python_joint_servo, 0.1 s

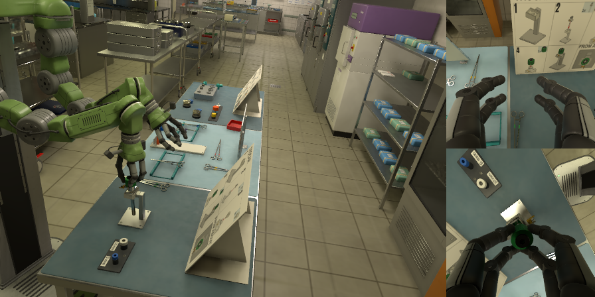R joints -24 36 21 57 62 -151 -78, 592 28 162, 1 -1 -100, -96 27 -1, 20, tips 19 -16 146, 18 20 146, -18 3 145, -18 -5 146. L joints 1 -12 56 83 22 -101 132, 627 252 229, 67 17 -73, 25 -97 0, 52, tips 18 34 146, 18 -34 147, -18 -33 147, -18 34 147. Torso joints 793. Base. Camera 1235 -707 792, -36 82 -45, 89 45 10
right.servo_j([-0.418, 0.633, 0.367, 0.995, 1.084, -2.633, -1.365])
right.gripper.move(0.020)
right.move_thumb(0.019, -0.016, 0.146)
right.move_index(0.018, 0.020, 0.146)
right.move_middle(-0.018, 0.003, 0.145)
right.move_ring(-0.018, -0.005, 0.146)
left.servo_j([0.024, -0.201, 0.974, 1.445, 0.389, -1.769, 2.296])
left.gripper.move(0.052)
left.move_thumb(0.018, 0.034, 0.146)
left.move_index(0.018, -0.034, 0.147)
left.move_middle(-0.018, -0.033, 0.147)
left.move_ring(-0.018, 0.034, 0.147)
torso.move(0.793)
base.move(0.000, 0.000, 0.000)

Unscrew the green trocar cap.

right.servo_j([-0.413, 0.652, 0.302, 1.053, 1.121, -2.672, -1.833])
right.gripper.move(0.005)
right.move_thumb(0.019, -0.006, 0.142)
right.move_index(0.018, 0.004, 0.141)
right.move_middle(-0.018, -0.008, 0.139)
right.move_ring(-0.018, 0.009, 0.139)
left.servo_j([0.022, -0.201, 0.973, 1.444, 0.388, -1.769, 2.297])
left.move_thumb(0.018, 0.033, 0.146)
left.move_middle(-0.018, -0.034, 0.147)
